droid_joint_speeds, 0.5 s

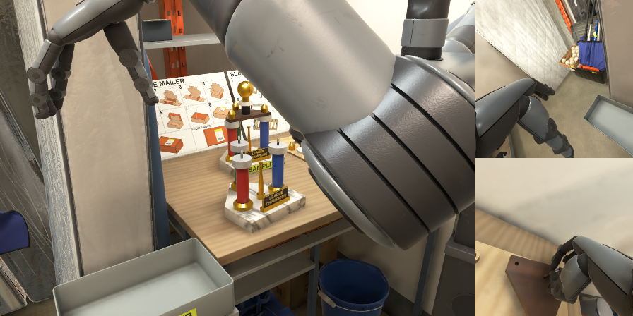R joints 46 128 -85 136 72 -79 155, 257 -568 73, -1 0 -100, -60 -80 1, 0, tips 17 36 108, 24 52 109, 6 44 65, -13 42 58. L joints 100 146 -60 123 -84 101 -132, 291 440 408, 0 -1 -100, -64 -77 1, 96, tips 17 13 122, 29 -106 123, 6 -107 125, -18 -107 121. Torso joints 602. Base. Camera -139 667 509, 62 -69 -38, -75 -66 -3

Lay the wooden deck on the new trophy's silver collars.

[0.12, 0.24, 0.18, 0.08, 0.23, -0.17, -0.21, 1.00, 0.001, 0.007, -0.003, 0.000, -0.004, -0.003, 0.000, 0.000, 0.000, 0.000, 0.000, 0.000, 0.00, 0.00, 0.00, 0.00, 0.00, 0.00, 0.00, 0.00, 0.000, 0.000, 0.000, 0.000, 0.000, 0.000, 0.000, 0.000, 0.000, 0.000, 0.000, 0.000, 0.000, 0.000, 0.000, 0.000]
